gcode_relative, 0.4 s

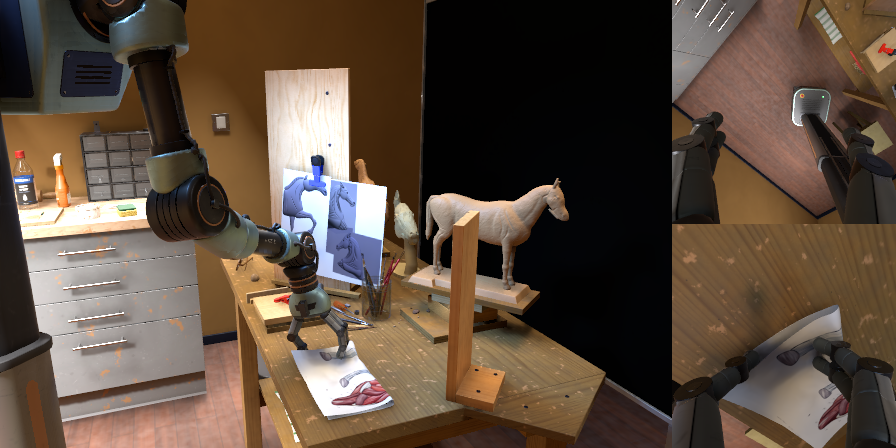R 342 -379 804, 5 -22 -97, 21 -95 23, 59, tips 0 -36 144, 12 40 147, -12 40 147. L 312 330 1377, 0 0 -100, 0 -100 0, 126, tips 0 75 145, 12 -74 147, -12 -74 147. Camera -561 -846 1353, 87 42 -25, 43 -90 -1

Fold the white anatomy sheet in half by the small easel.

T1 G91 G1 X2.4 Y4.5 Z-1.5 A-0.2 B-0.3 C6.6 S22.1
T1 M100 (thumb) 0.0 16.4 -3.5
T1 M100 (index) 0.0 -14.6 -2.5
T1 M100 (middle) 0.0 -15.2 -2.5
T2 G91 G1 X0.8 Y-1.5 Z0.1
